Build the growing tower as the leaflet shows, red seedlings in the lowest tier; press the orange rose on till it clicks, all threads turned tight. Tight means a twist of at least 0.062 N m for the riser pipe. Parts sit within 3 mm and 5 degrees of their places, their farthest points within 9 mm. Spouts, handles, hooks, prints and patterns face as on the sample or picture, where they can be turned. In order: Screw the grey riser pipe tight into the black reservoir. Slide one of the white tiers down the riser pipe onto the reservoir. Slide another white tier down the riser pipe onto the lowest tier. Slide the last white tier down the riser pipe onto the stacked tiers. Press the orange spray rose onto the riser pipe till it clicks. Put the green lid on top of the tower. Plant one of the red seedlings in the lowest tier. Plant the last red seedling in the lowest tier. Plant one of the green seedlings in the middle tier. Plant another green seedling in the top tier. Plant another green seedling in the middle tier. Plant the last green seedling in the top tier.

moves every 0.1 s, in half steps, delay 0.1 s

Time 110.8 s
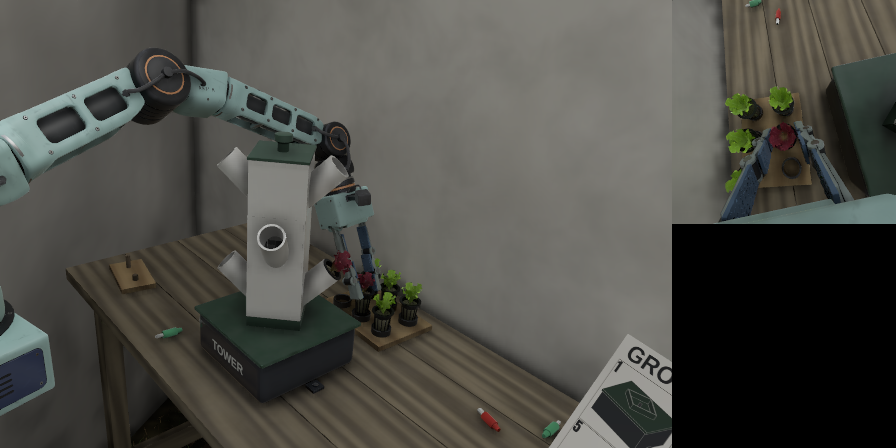C523 R525638505532589468429500429038e435545479

R450448533505508490500
R418460551507514483500
R400462557506516479500
R395456554505516477500e382474525
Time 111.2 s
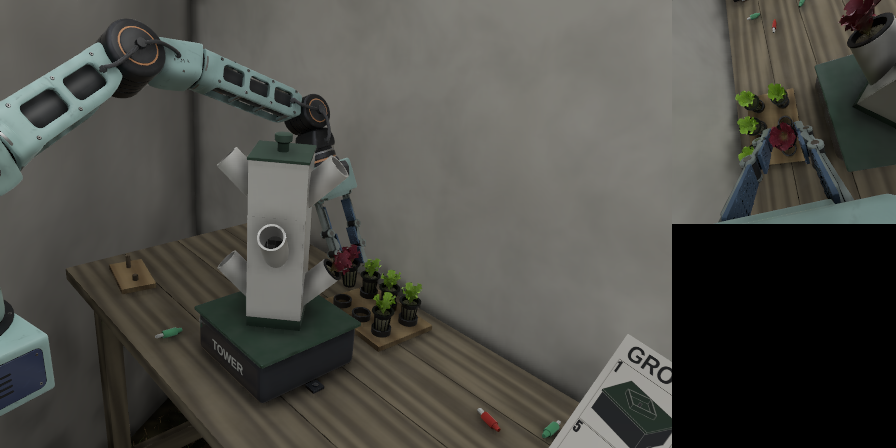C523 R512628513539587470425511435038e418536483

R393448540505516477500
R391444528505516477500
R394440510504516478500
R396438495503516476500
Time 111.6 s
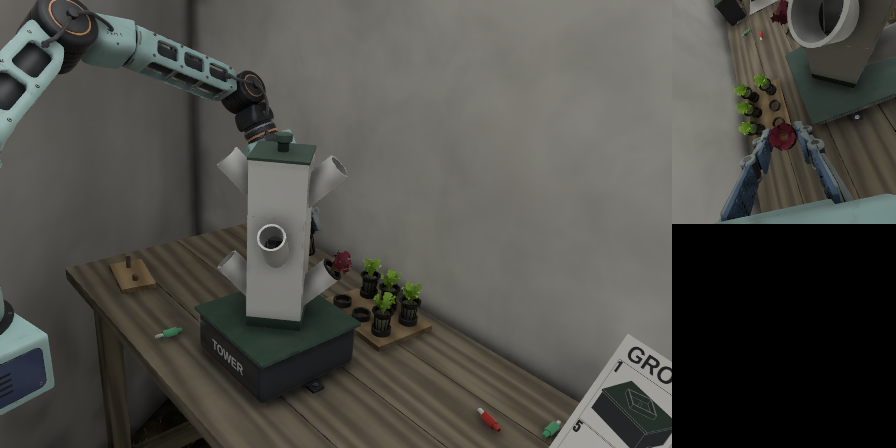C523 R489615521550581470422528445038e391529483

R399440473503518476500
R405446450501518477500
R413456429499516477500
R420466412499516477500
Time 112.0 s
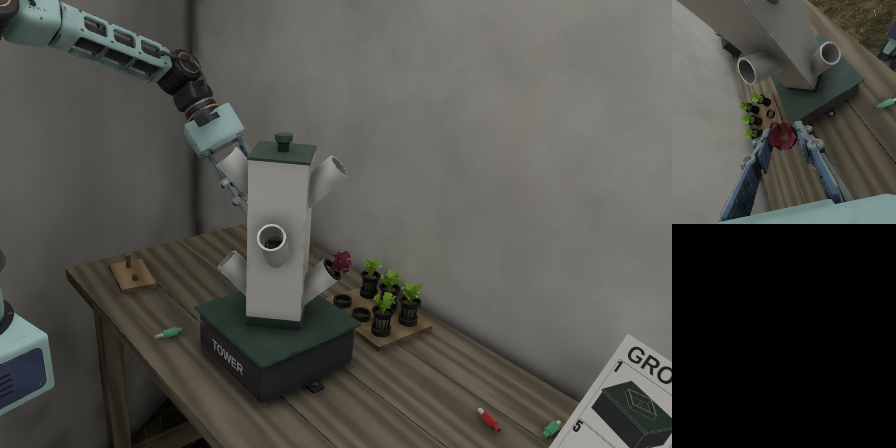C523 R467602514561572466422545456038e365522475

R434484397499518477500
R444500390497518476500
R454512389495516477500
R466518398496514480500
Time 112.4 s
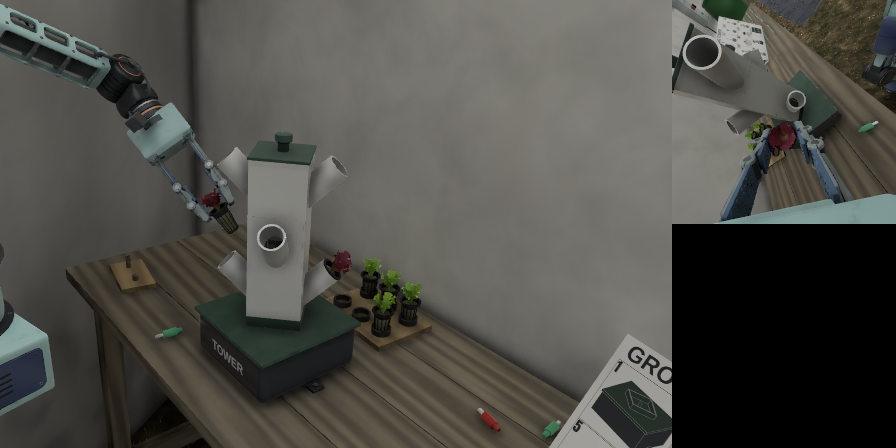C523 R453599491569560459427559465038e344523463

R478518419497512484500
R487514445496510489500
R493508473
R498504492
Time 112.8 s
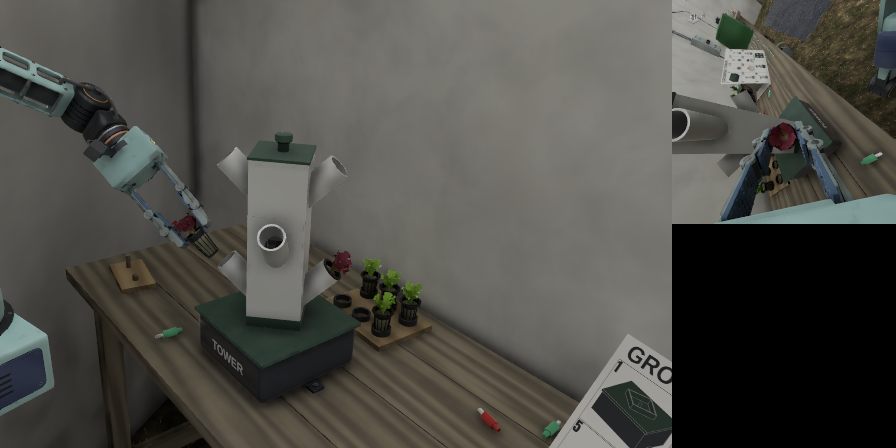C523 R448603476572552453432567470038e336528460

hold
R500500500
hold
hold
R516502510501502497500
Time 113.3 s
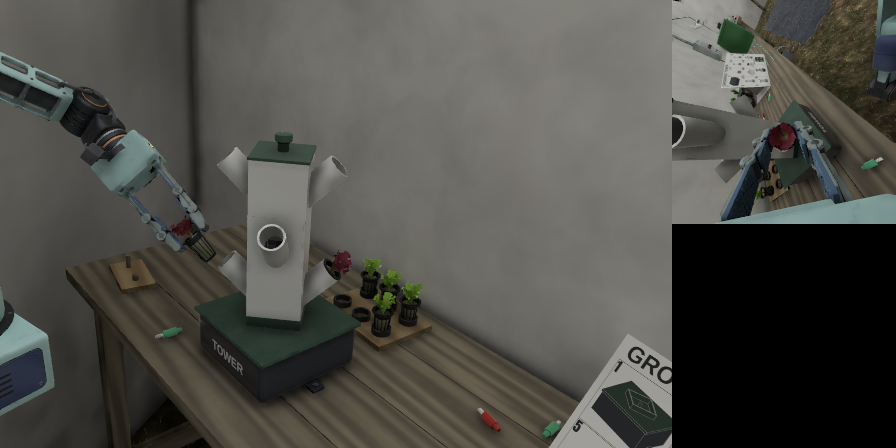C523 R448603475571552453431566470038e337528460

R528504516503502495500
R533514513
R531524505
R530528501
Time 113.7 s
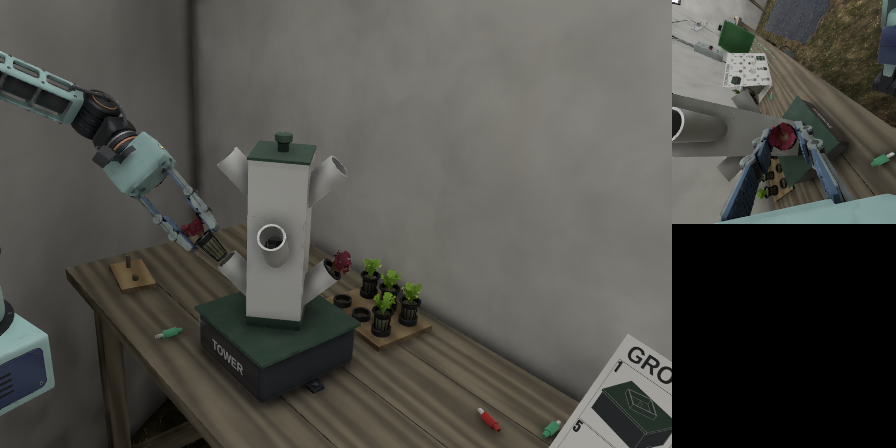C523 R454605478572551452433568471038e340532466

R529528497
R522524497
R516518499
R509508501
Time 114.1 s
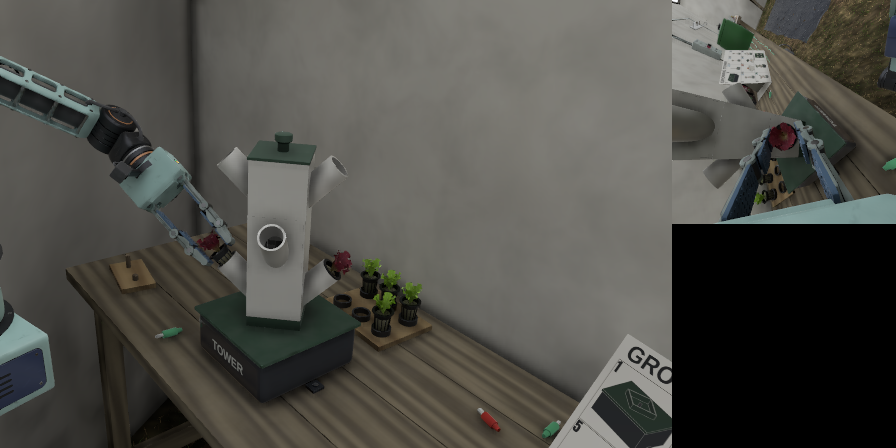C523 R460611478572551452433568471038e343536470

R502502499
hold
R500500500
R501500502502500499515
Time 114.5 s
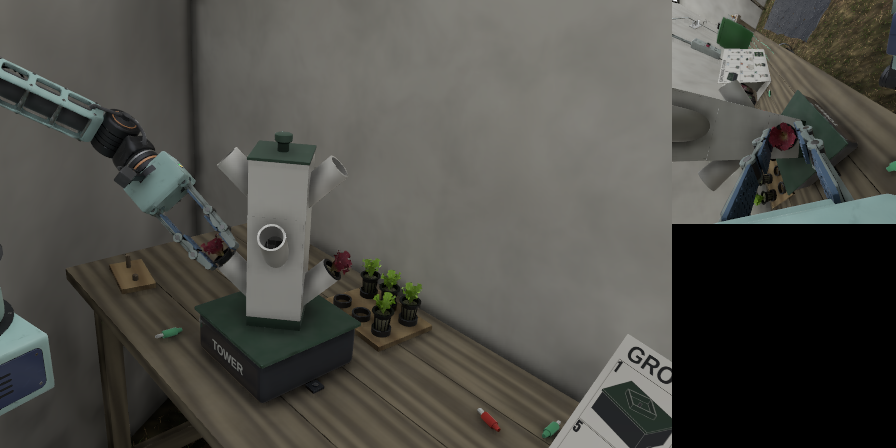C523 R460612477572551453433568471038e343536471

hold
R500500500500500500500
hold
hold
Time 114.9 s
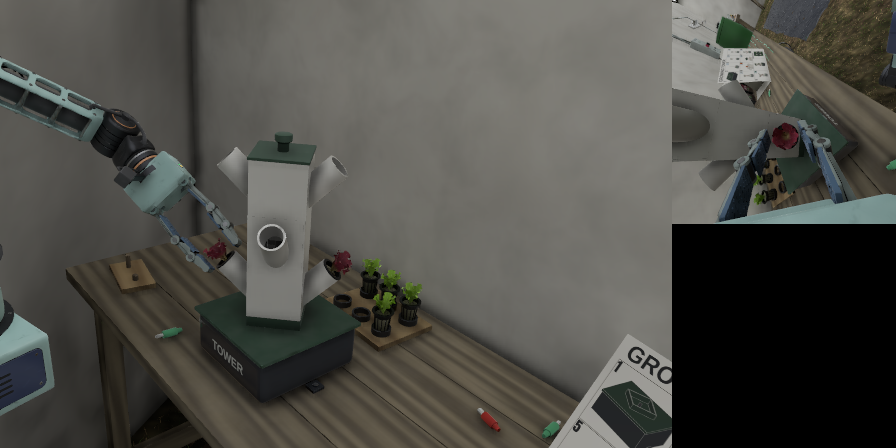C523 R460612478572551453433568471053e343536471

hold
R485486507
R467472517
R460472534499494504500
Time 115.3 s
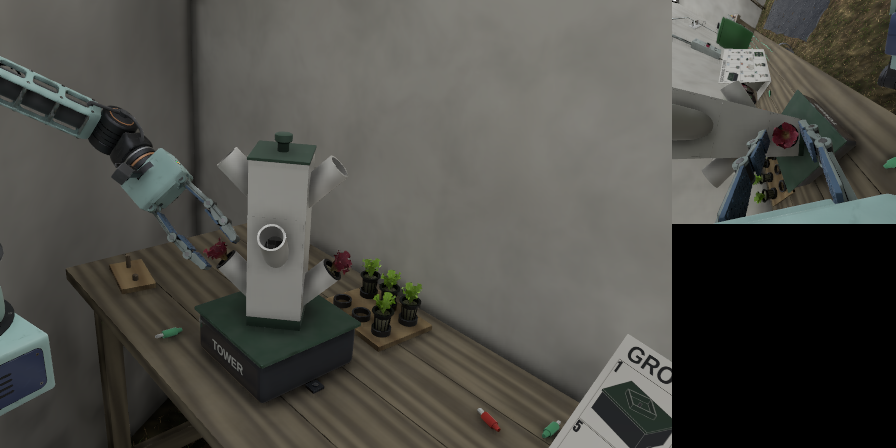C523 R457609479572551453433568471053e341534468

R466486553499486511500
R498510578499478517500
R536530594499470523500
R568536596498464528500
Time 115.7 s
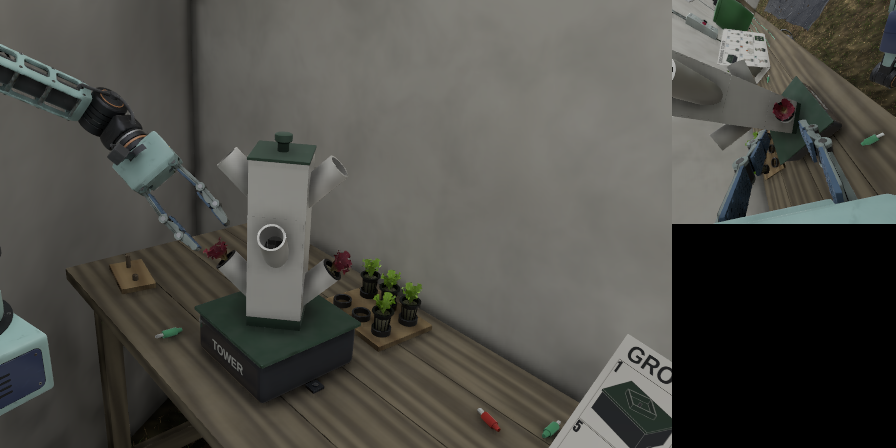C523 R456610495572559464430559459053e347529469

R582532587496464528500
R593528582496464527500
R597526574493462525500
R599524567493462525500
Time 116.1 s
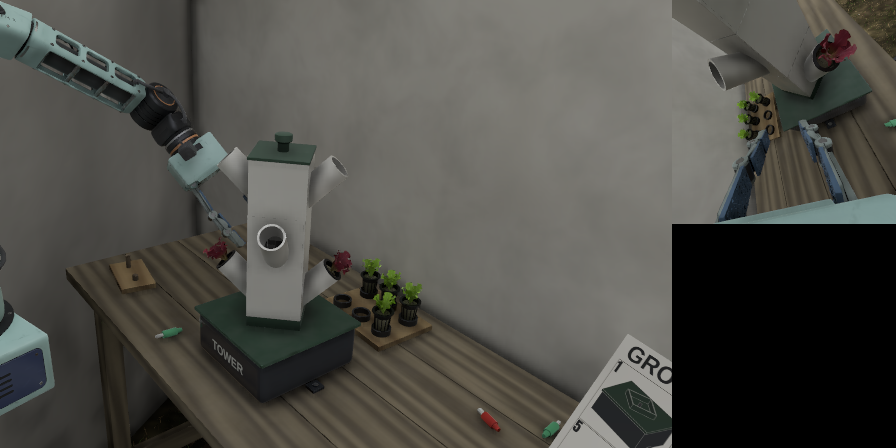C523 R475617513566572478434542438053e370525478

R605524565491462526500
R607524559490464522500
R609524552488464521500
R617526545486462521500
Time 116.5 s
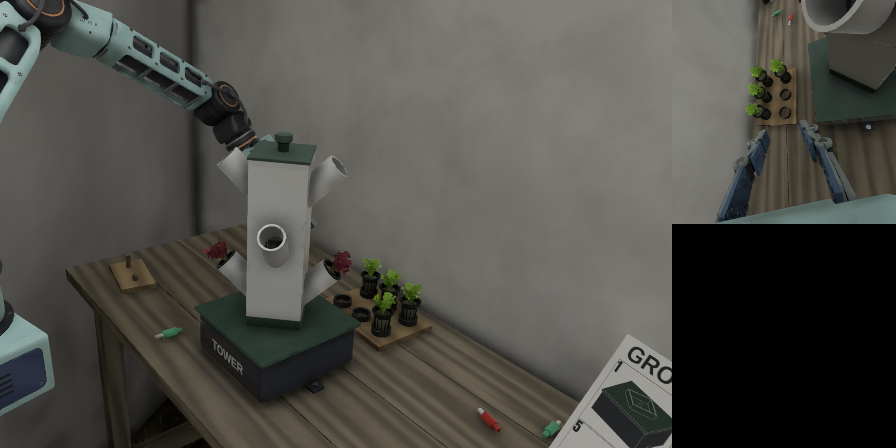C523 R498622526557581486447523419053e400527482

R618530534486464521500
R610532516485466517500
R600534498486468515500
R575530485488474510500
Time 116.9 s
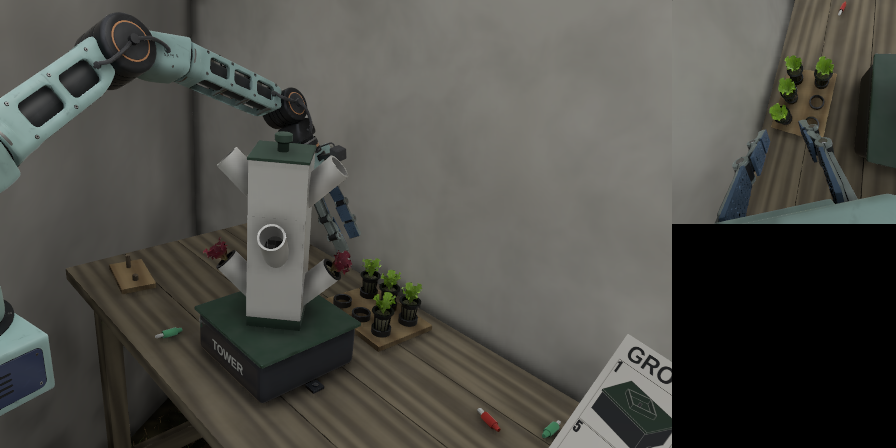C523 R521629530547587488466505406053e428540480

R551524482492482507500
R522512489497490503500
R507504496
hold
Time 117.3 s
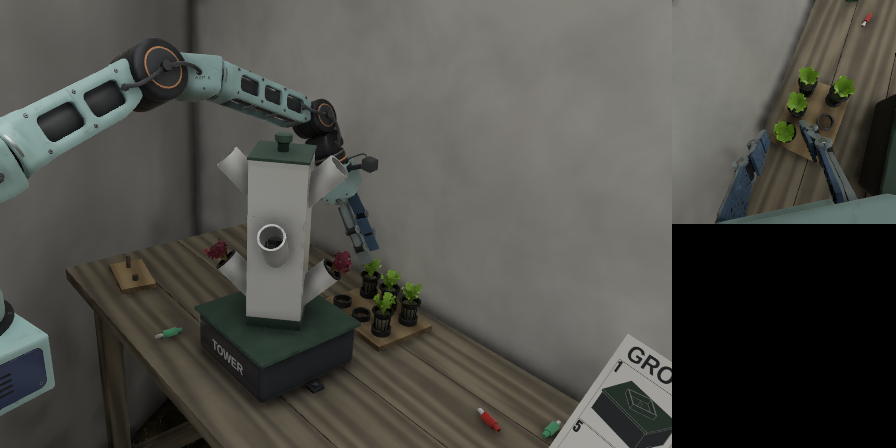C523 R528632528545588488475500403053e435544478

hold
hold
hold
R504520499
R508540499
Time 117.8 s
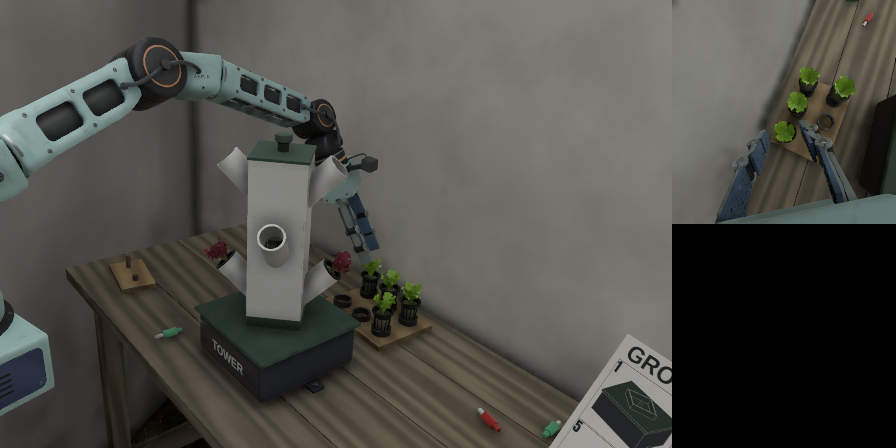C523 R528634528546588488475500403053e435545478

R510548499
R508540499
R506532498500502500500
R506526498
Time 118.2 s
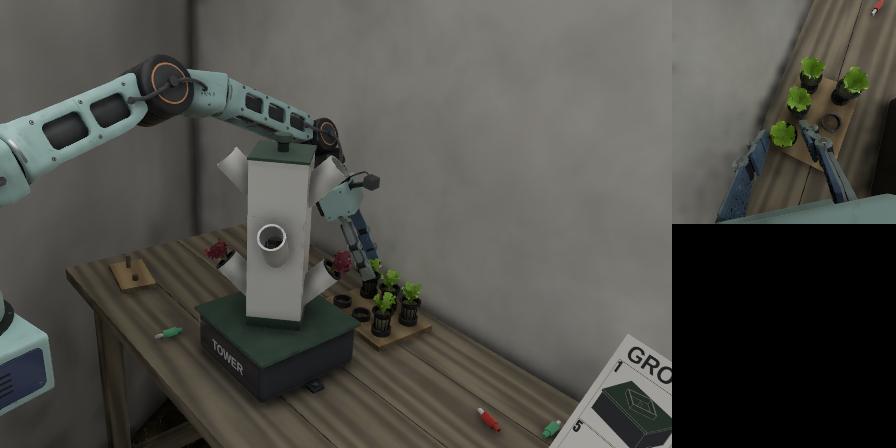C523 R530643527545588488474500403053e438551479

R504514499
hold
hold
R500500500500498500485
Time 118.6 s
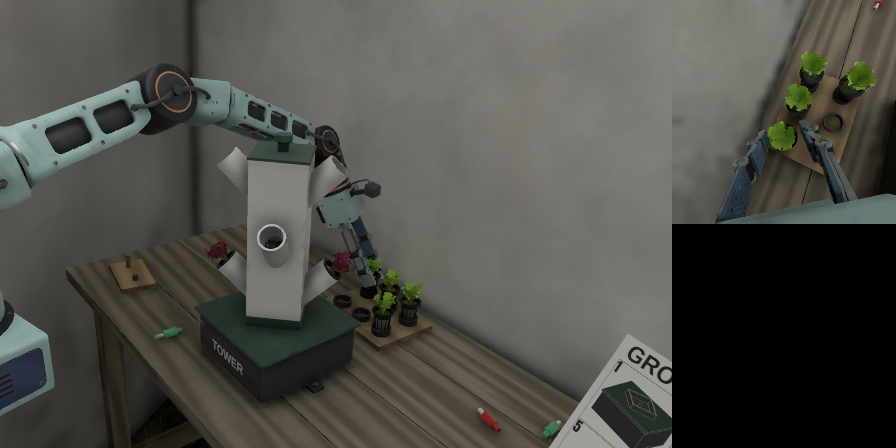C523 R530645527545588488474500404053e438553479

hold
R500500500500500500500
hold
hold
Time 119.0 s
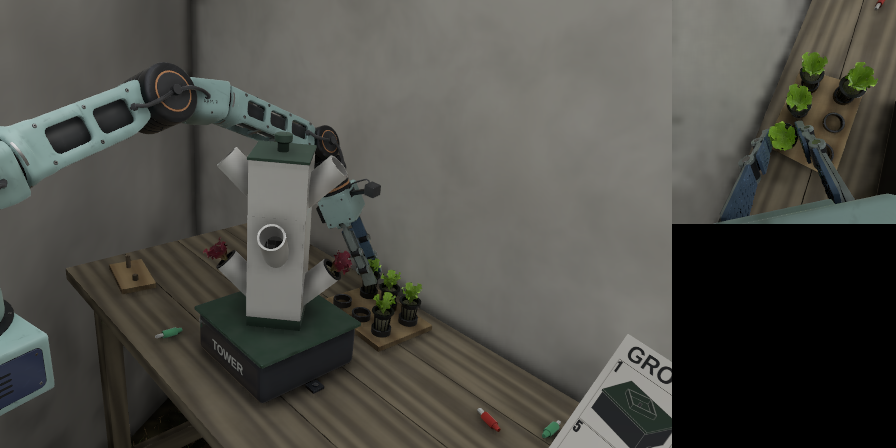C523 R530645527545588488474500403040e438553479

R500502500
hold
hold
R500480500
R500458500
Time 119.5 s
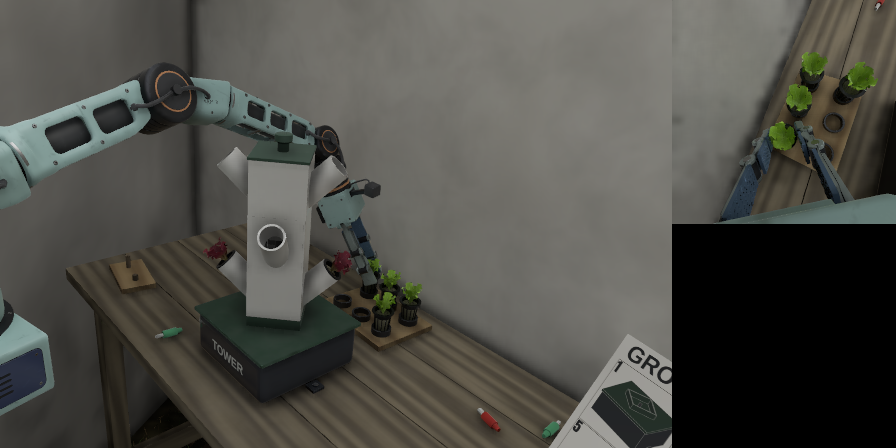C523 R530645527545588488474500403039e438552479

R497438499498498501500
R491430497495496504500
R469416489486488509500
R450406480475480514500
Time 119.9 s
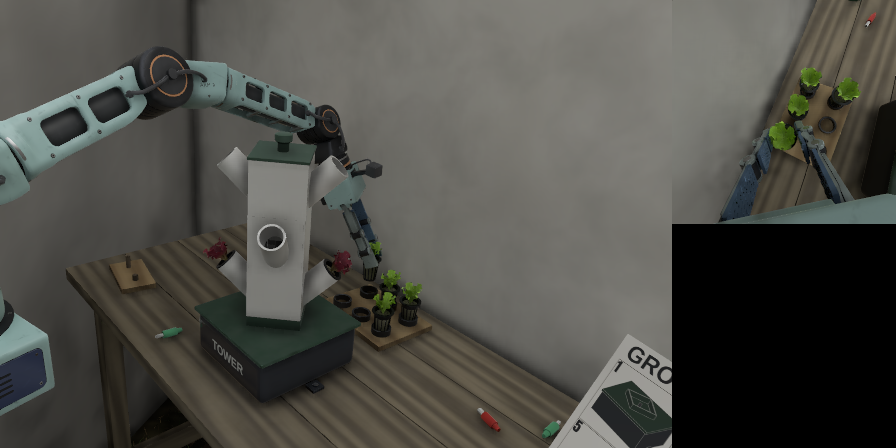C523 R529631526544589486477497403039e436542477

R438396478468476518500
R442396476466474517500
R443392478463474516500
R440390477463474516500
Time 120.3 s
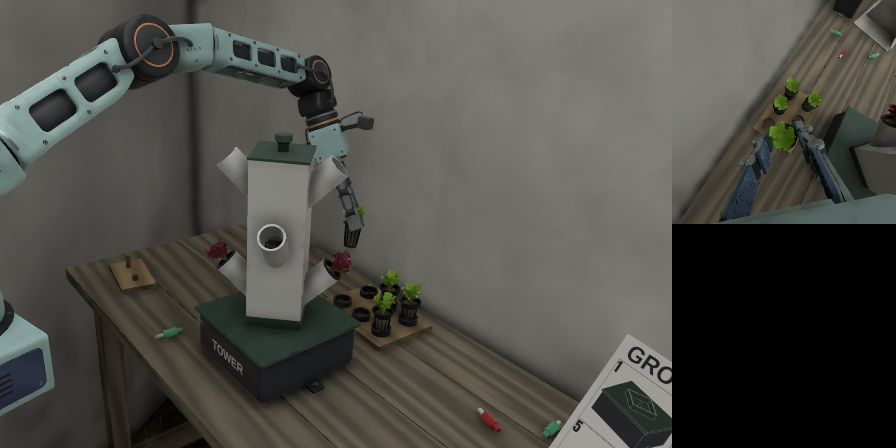C523 R516608522537589473497472404039e431533476

R437394474462474514500
R434400471461474510500
R426418471461474508500
R421440470463476508500
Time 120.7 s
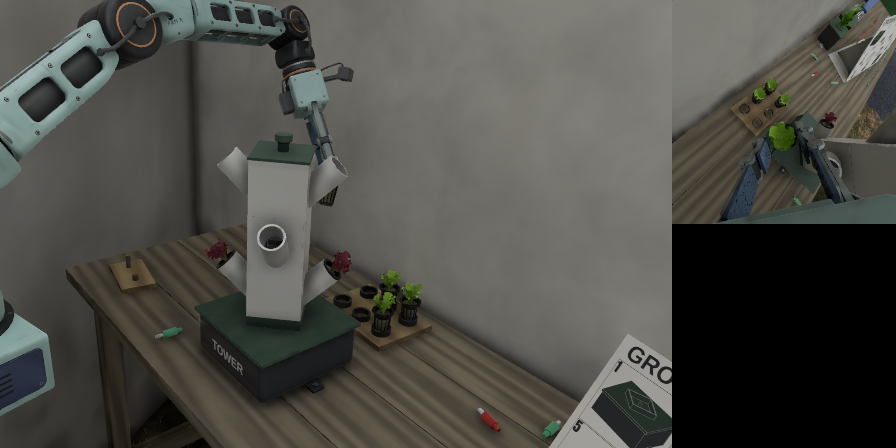C523 R502585516537582457518448417039e422526475

R433466473470482505500
R449488478480488502500
R474500489490494501500
hold
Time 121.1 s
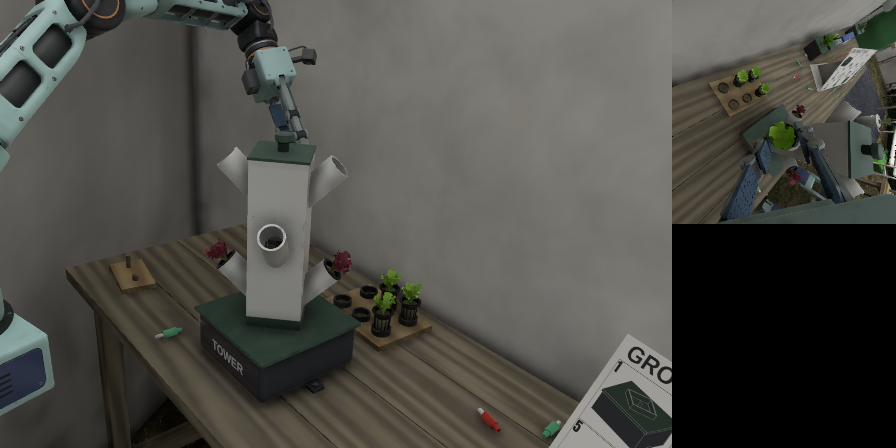C523 R489579511541574447529434431039e412519474

hold
R500502500499502503500
R499500498
R500500500500500500500
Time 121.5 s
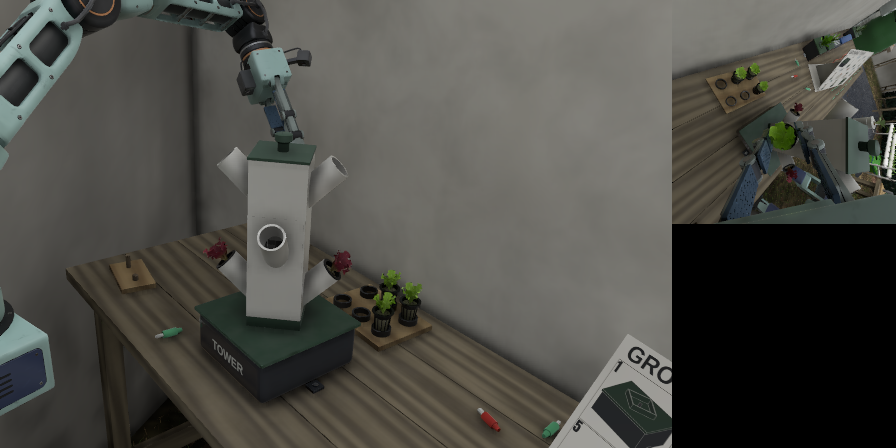C523 R489579511540574446529434431039e413520475

hold
hold
R501510489
R501522477502502499500
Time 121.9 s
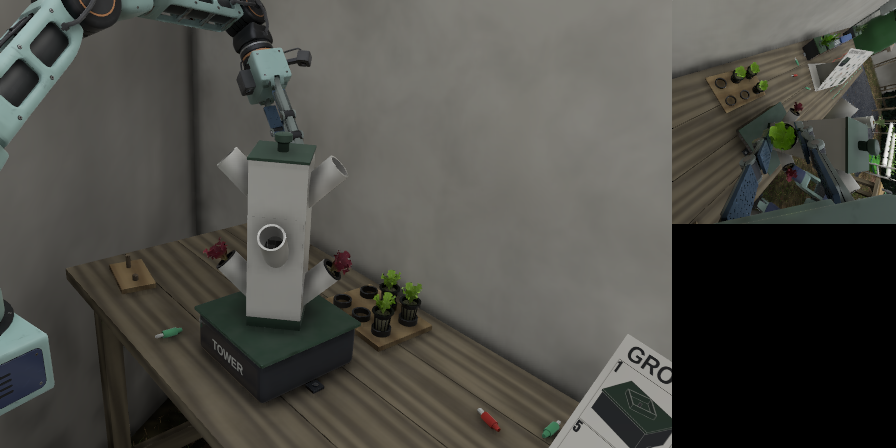C523 R489579511540574446529434431039e413519474

R499526471
R495528472
R496528474
R496526474
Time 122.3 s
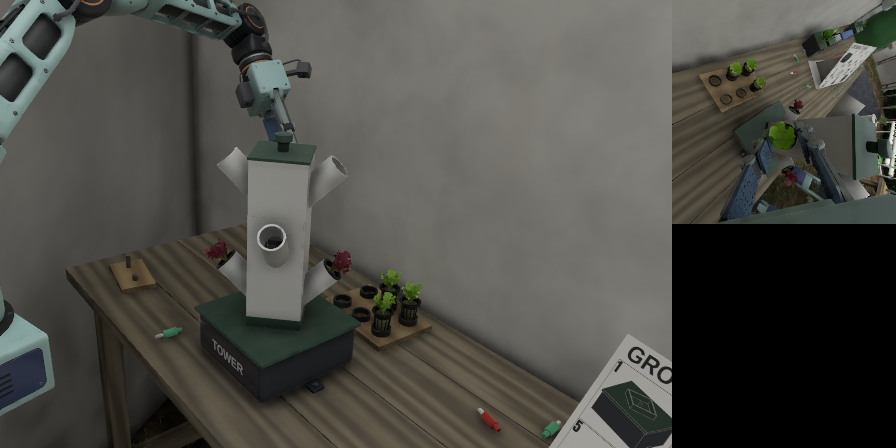C523 R489585504540574446529434430039e410514471

R498520480
R497516484
R499508492
hold
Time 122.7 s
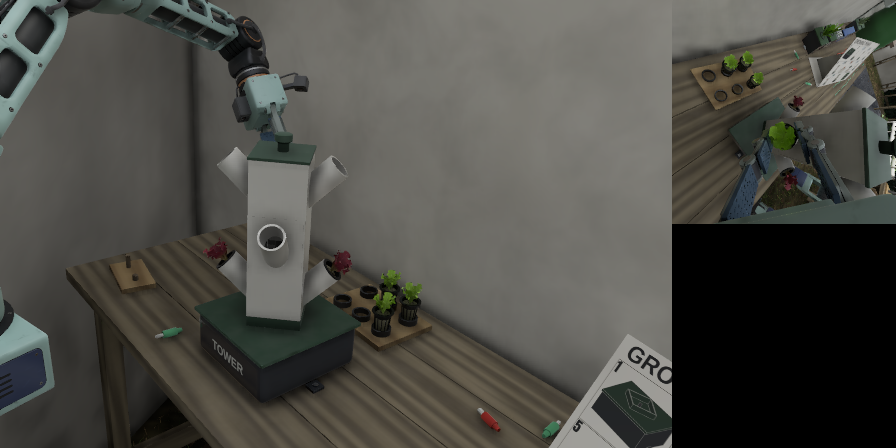C523 R488590500540574446529434430039e409513470

hold
hold
R498500501500500500514
hold
R500500500
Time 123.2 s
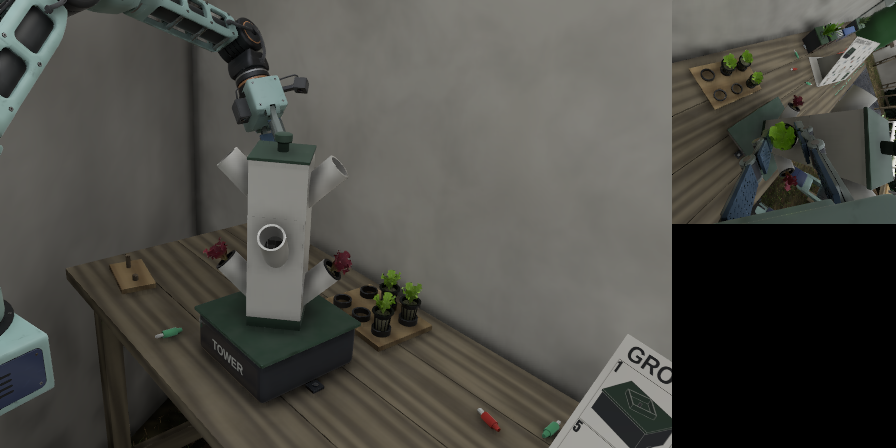C523 R488590500540574446529434430043e409513470

hold
hold
hold
hold
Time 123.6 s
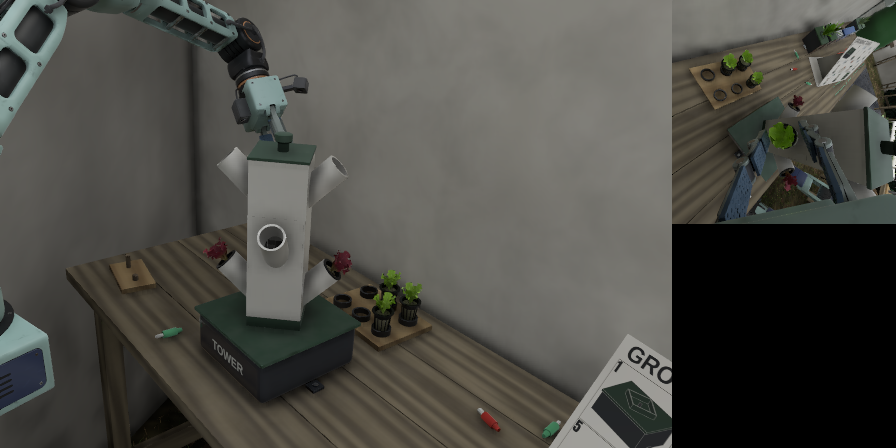C523 R488590500540574446529434430053e409513470

hold
R496484514
R494468527
R494454542503494501500
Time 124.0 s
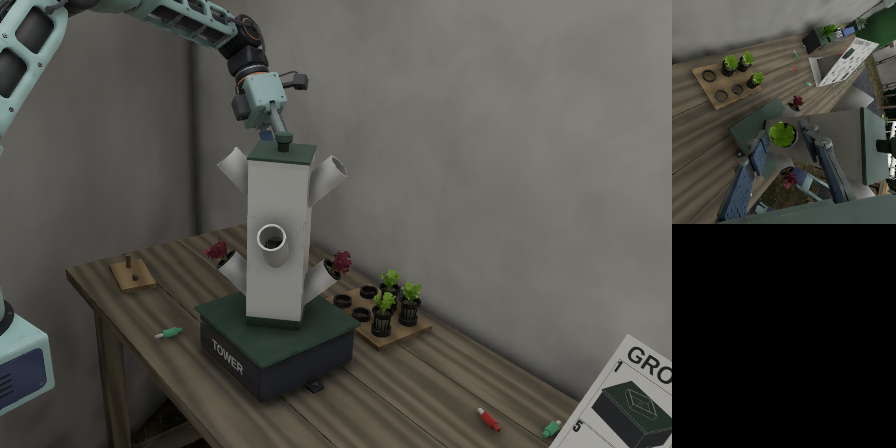C523 R487586503540574446529434430053e409513471

R501446548507488502500
R512444551516474505500
R523446552524460509500
R528446550529454512500
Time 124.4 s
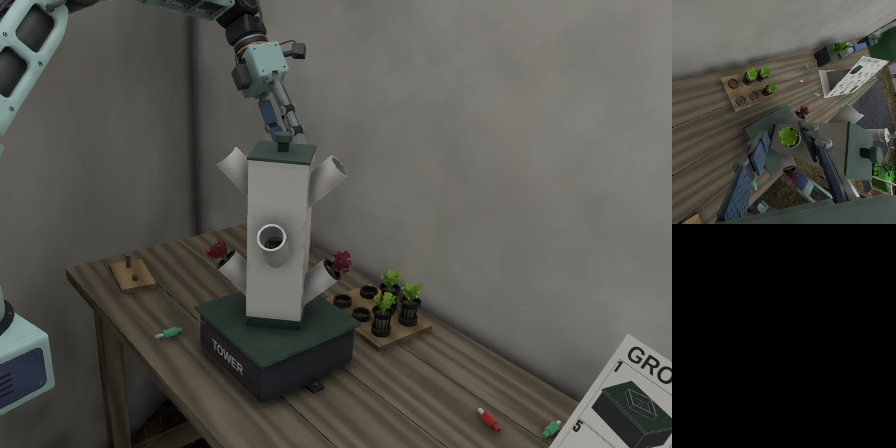C523 R490575514545581463545443431053e410509466

R528448550528454514500
R528452548524456516500
R525456545522460516500
R519464534517470514500
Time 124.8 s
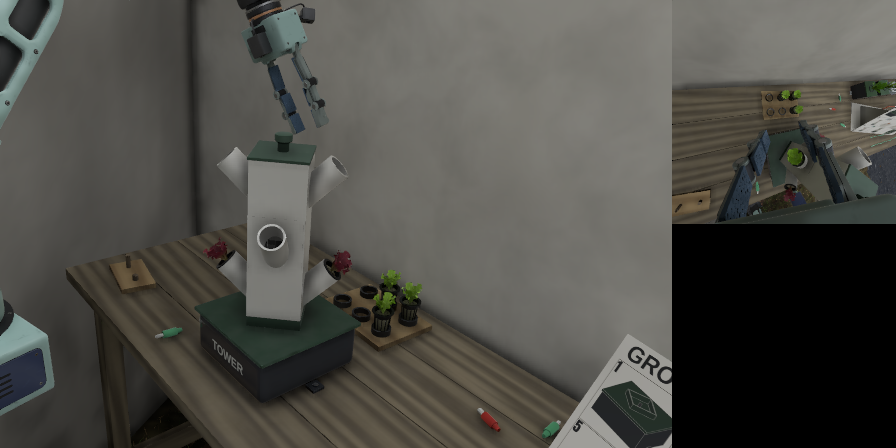C523 R495564524541591493572463442053e416502457

R513476521511480509500
R506488513506490505500
R501496504503496501500
hold
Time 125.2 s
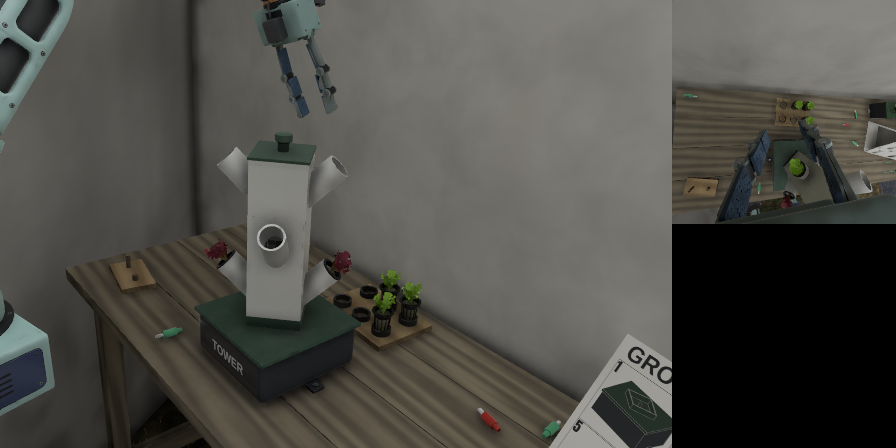C523 R497561527537593501579469447053e419502455

hold
hold
B500498500
B499495502
B499492503
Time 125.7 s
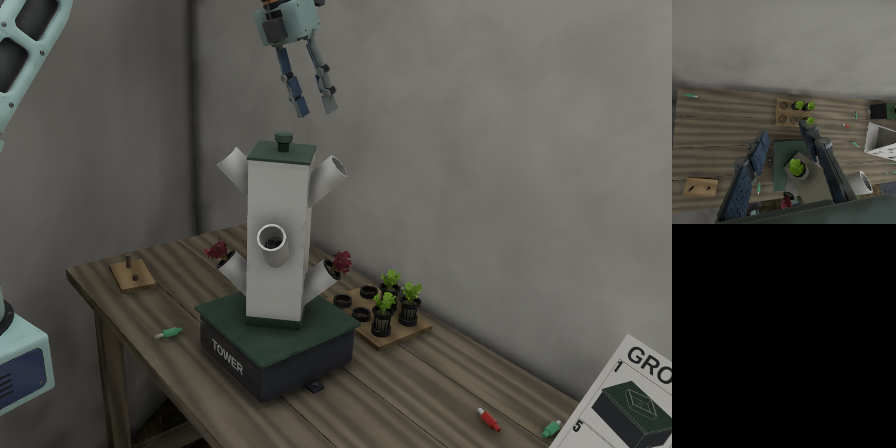C523 R497561527537593501579469447053e419502455

B498489505
B497485506
B497482507
B497479508
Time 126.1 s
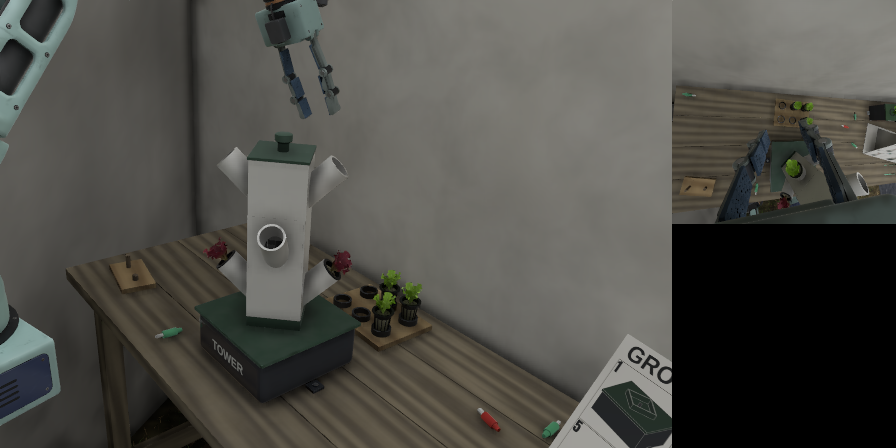C523 R499561525537593502580469448053e423502451

B496477509
B495475510
B495472511
B495470512
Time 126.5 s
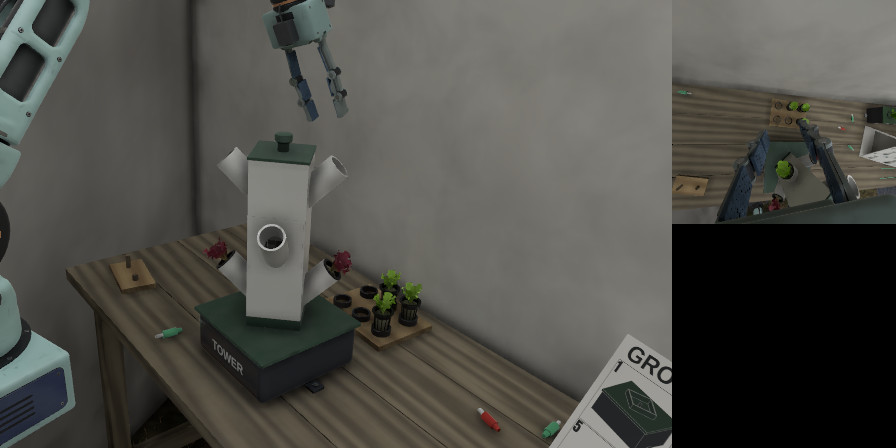C523 R503561520537593503581469451053e429502444

B494467513
B494466513
R500500500 B494464514
B494463514
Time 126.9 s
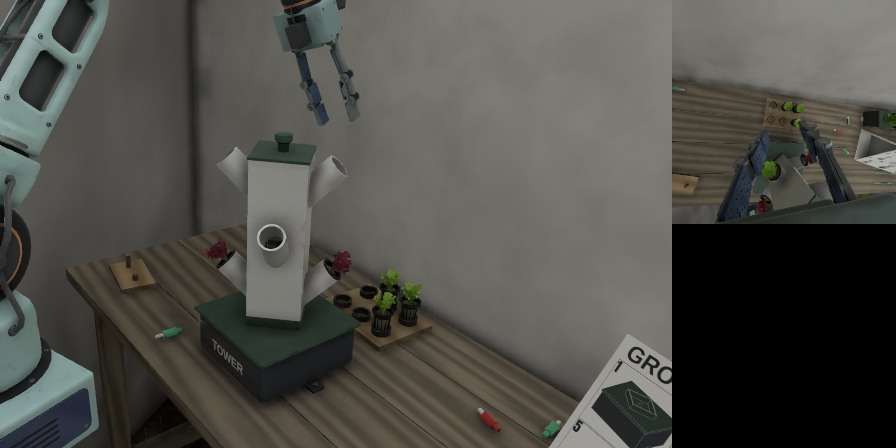C523 R509561514537593505583469454053e438502435

B493462515
B493462515
B493461516
B494462515
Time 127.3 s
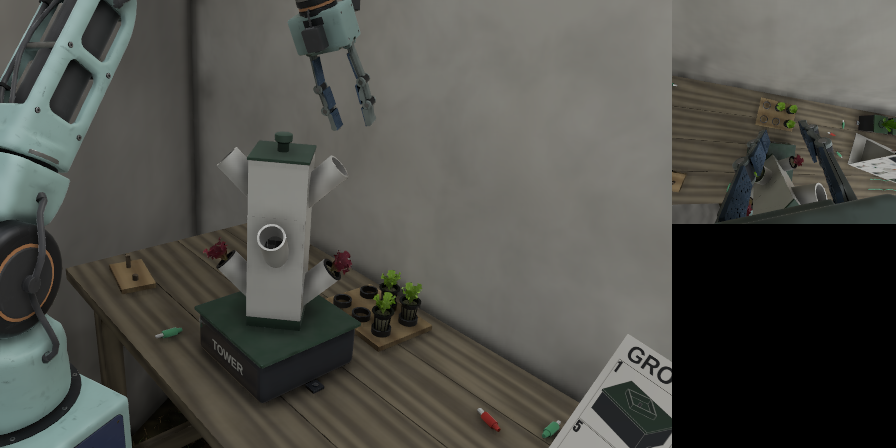C523 R515561508537593506585469458053e448502425

B494461515
B494461515
B493463514
B493464514
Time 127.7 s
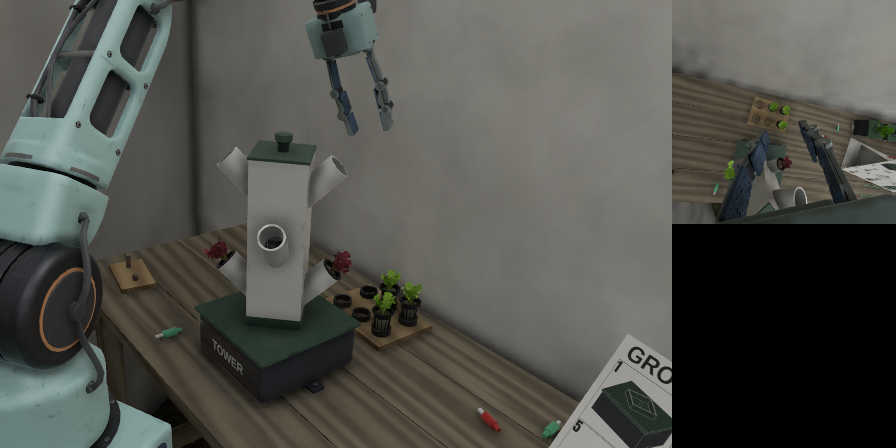C523 R522561501536593508587469462053e459502415

B494466514
B495467514
B495469512
B495471511
